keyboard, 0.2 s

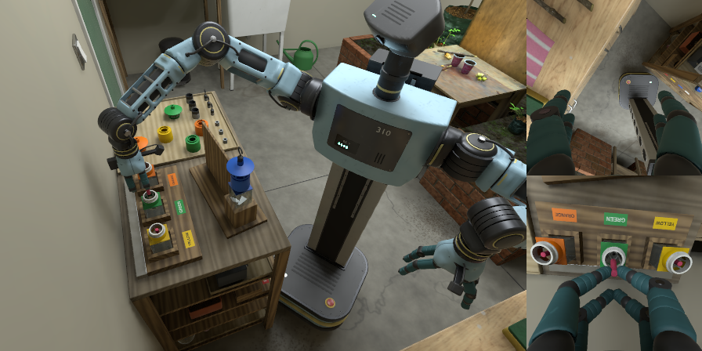R -322 712 596, 0 100 0, 44 0 -90, 5, tips 18 -10 130, 19 11 131, -19 5 131, -19 -7 130. L 413 639 295, 0 100 0, -84 0 54, 112, tips 19 66 131, 19 -66 131, -19 -66 131, -19 66 131. Base. Camera 1708, 4 74 68, 100 -5 0

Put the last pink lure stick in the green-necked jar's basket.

R> f6 w1 k1 x5
